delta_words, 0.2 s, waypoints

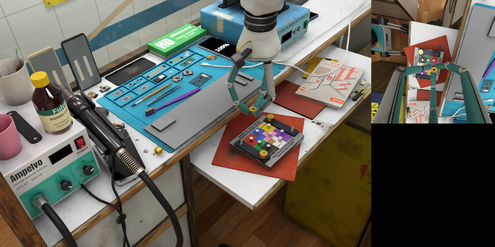R 113 508 622, -1 100 1, -41 -1 91, 12, tips 0 -11 199, 12 7 200, -11 7 199. Base. Camera 1339, -5 65 76, 100 8 0

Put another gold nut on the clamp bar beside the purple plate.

R right 62 down 5 away 16 ccw 27 close 12t500509497i487493495m513493495 B500500500
